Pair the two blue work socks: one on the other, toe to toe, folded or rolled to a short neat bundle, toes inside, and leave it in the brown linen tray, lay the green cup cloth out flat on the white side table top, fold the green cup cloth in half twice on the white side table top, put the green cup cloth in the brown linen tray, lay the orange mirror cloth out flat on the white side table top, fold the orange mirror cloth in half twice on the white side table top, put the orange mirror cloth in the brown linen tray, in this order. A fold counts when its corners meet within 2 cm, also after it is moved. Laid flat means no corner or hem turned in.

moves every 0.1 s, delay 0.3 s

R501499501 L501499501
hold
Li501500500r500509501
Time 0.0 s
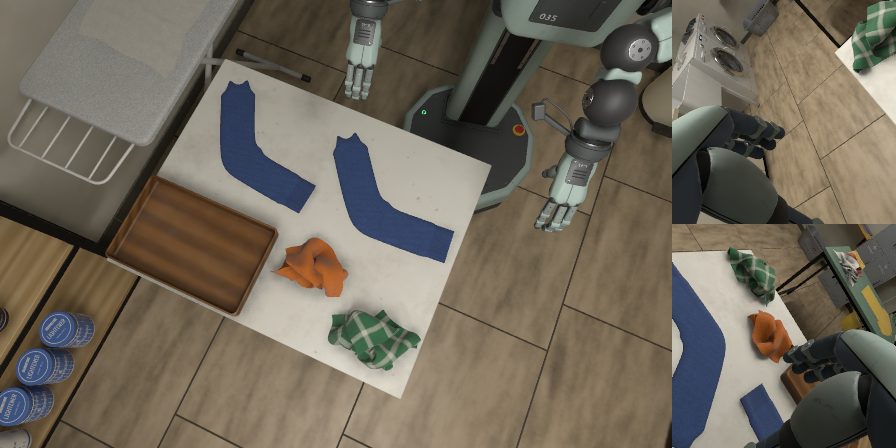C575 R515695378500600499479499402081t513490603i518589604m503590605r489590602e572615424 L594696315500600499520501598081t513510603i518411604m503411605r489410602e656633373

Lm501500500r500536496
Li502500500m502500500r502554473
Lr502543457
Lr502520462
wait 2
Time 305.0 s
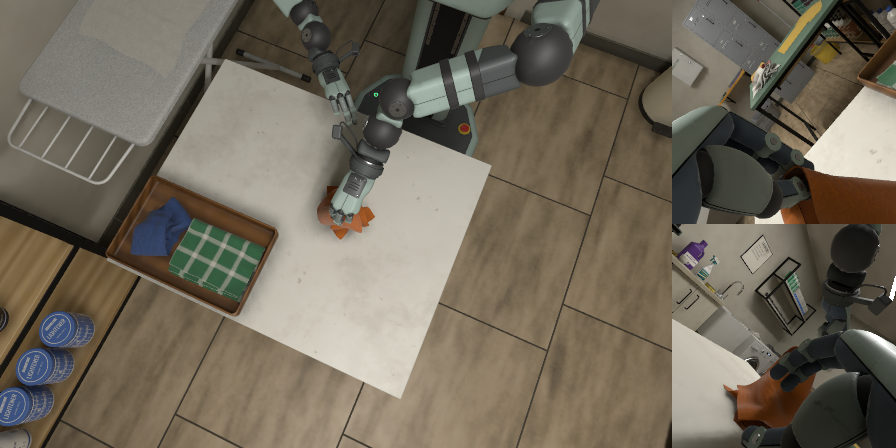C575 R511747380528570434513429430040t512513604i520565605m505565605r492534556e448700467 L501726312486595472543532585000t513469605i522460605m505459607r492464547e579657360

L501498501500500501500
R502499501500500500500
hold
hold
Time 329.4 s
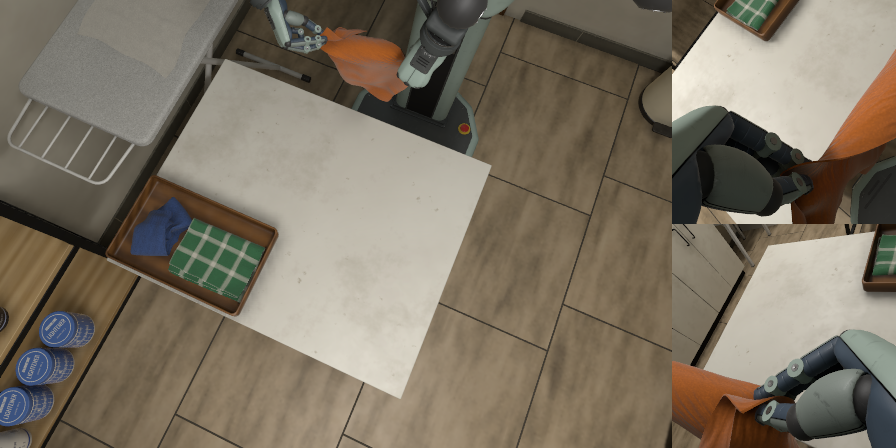C575 R493694392592539497478545413000t511531605i521538604m507542607r492536547e446670484 L534685372509589545554458573000t514466604i523459605m505460607r492464547e610622370

R515500458487504509500t504524490 L494471465486500505500
R518500457487505510500 L495471466486500504500
R520500458487506511500 L495472467486499504500
R520499460487506511500e502494461 L495474470487499504500
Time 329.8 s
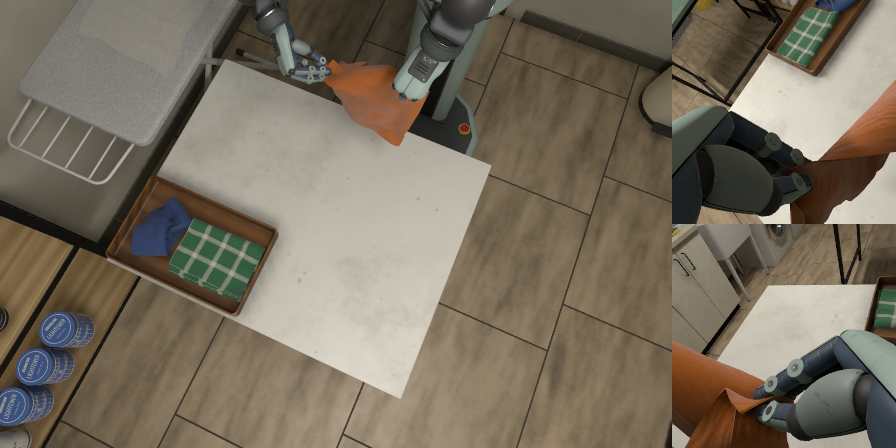C575 R496695375587547486471526408000t511531605i521538604m507542607r492536547e445665472 L530673355504597525558477578000t514466604i523459605m505460607r492464547e609618374

R517499469490505509500e503498467 L497479477490499503500
R513499478493504506500 L499485484493499502500
R507499489496503503500 L500491492496499501500
hold
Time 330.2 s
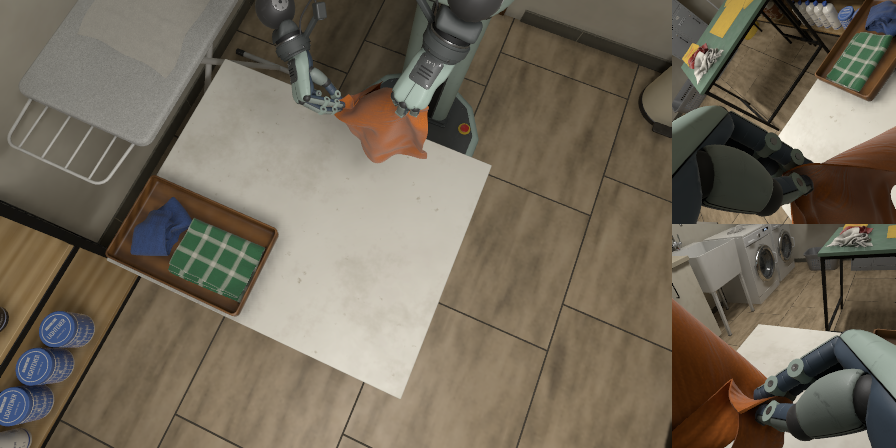C575 R503695358578556471462505408000t511531605i521539604m507542607r492536547e445662457 L528663341498600507558495582000t514466604i523459605m505460607r492464547e607615378

hold
hold
hold
Rt503522491i495493497m497488493
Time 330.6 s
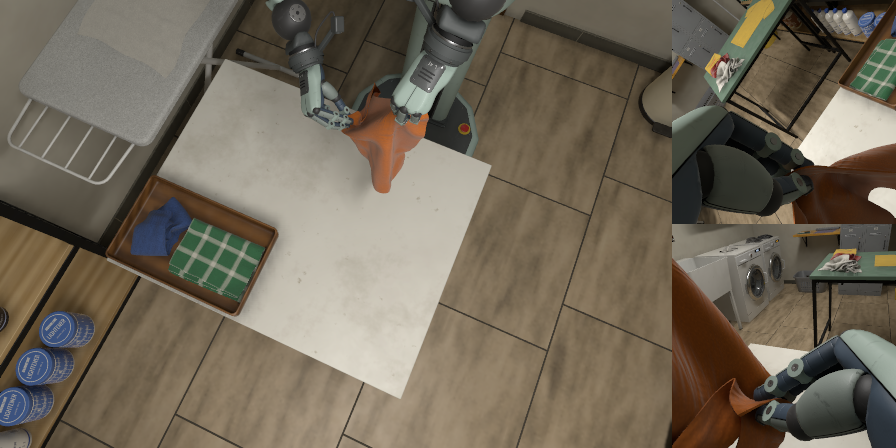C575 R506695353575557466459499409000t511531605i522539604m507542607r492536547e446662454 L527660338498600502557499582000t514466604i523459605m505460607r492464547e606615379

Rt502509496i498502500m498500496r500499503
Rt502491499i501517501m499515499r500498506
Rt502482500i502523501m500522499r500499507
Rt502479500i500523500m499520498
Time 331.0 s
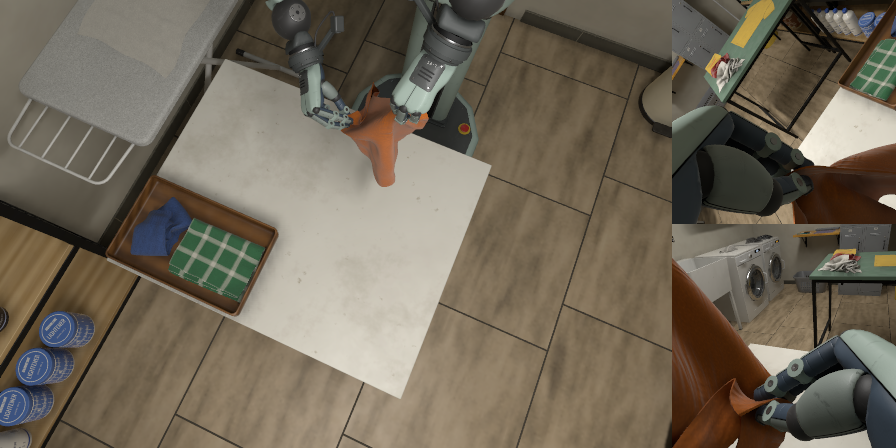C575 R505695353575557466459499409000t510532605i520540605m506542607r492536547e446662454 L527660338497600502557499582000t514466604i523459605m505460607r492464547e606615379

Rt501487500i499515499m499515498r500500503
Rt500495500i499506499m500505499
hold
Rm500498501
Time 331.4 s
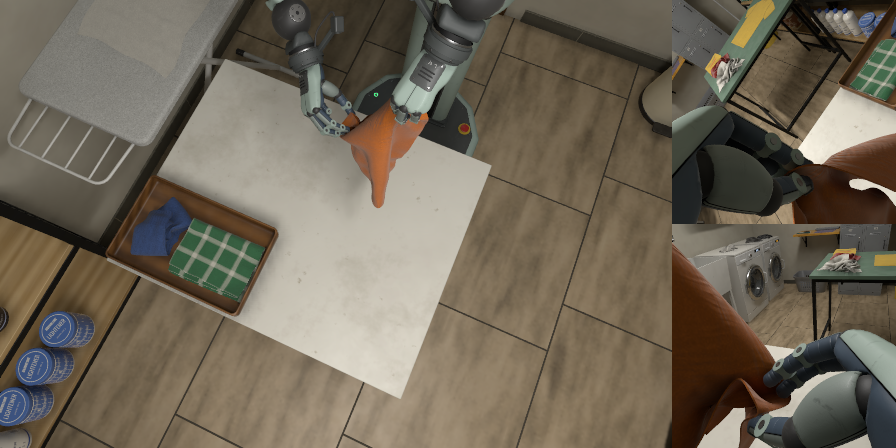C575 R505695353574557466459500409036t513515605i521562606m505564605r492534554e446662454 L527660338497600502557500582000t514466604i523459605m505460607r492464547e606615379

hold
hold
hold
hold
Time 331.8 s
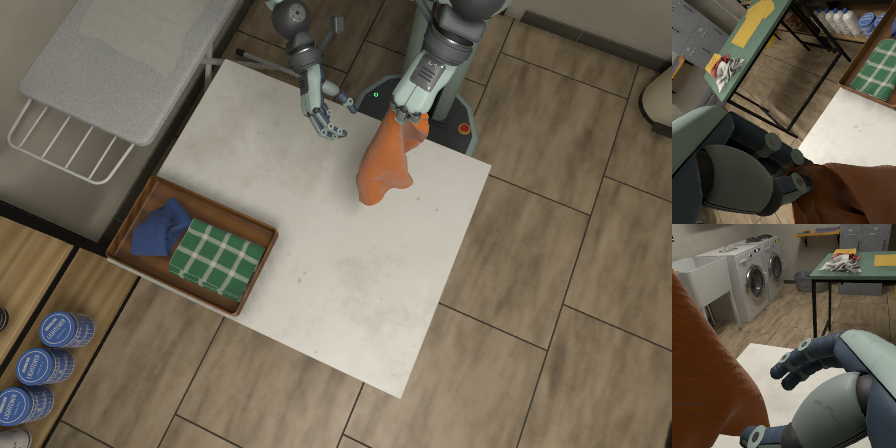C575 R505695353574557466459499409041t513512605i520566605m505566605r492534555e446662454 L527660338497600502557499582000t514466604i523459605m505460607r492464547e606615379

hold
hold
hold
hold
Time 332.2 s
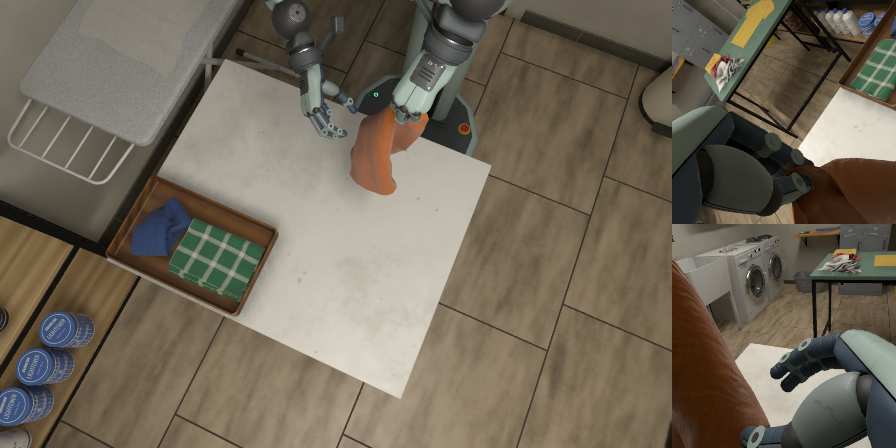C575 R505695353574557466459499409041t512512605i520566605m505566605r492534555e446662454 L527660338497600503557499582000t514466604i523459605m505460607r492464547e606615379

hold
hold
R495500505
R489500510
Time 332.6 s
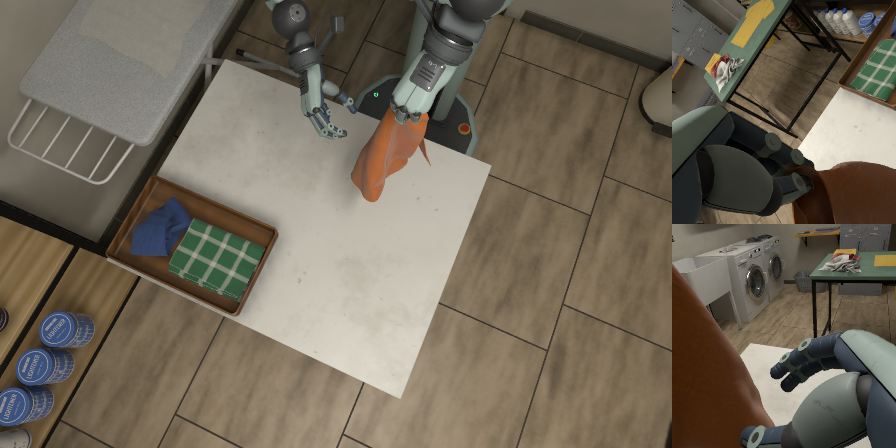C575 R505695353574557466459499409041t512512605i520566605m505566605r492534555e446662454 L527660338497600503557499582000t514466604i523459605m505460607r492464547e606615379

R485501514499500500500
R484503516498501501500
R483508521496504501500
R481513525495506501500
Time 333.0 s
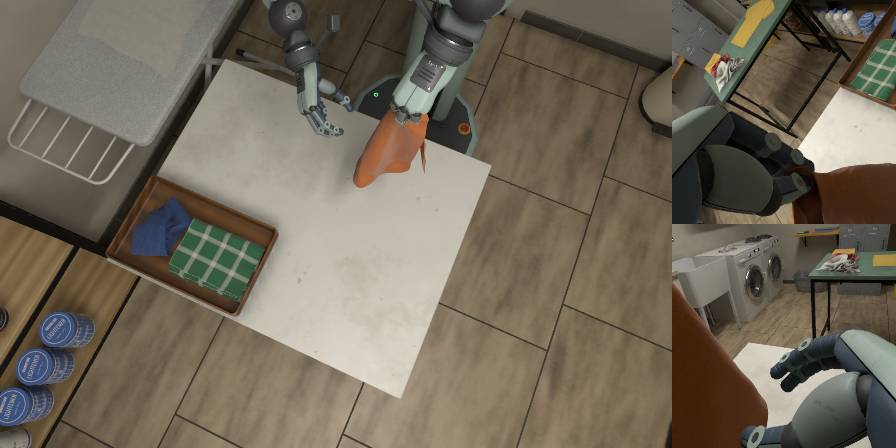C575 R502695355574557466459499409041t512512605i520566605m505566605r492534555e445663459 L527660338497600503557499582000t514466604i523459605m505460607r492464547e606615379

R480517528493506501500
R480517528493506501500
R484514524494505501500
R489510517496504501500
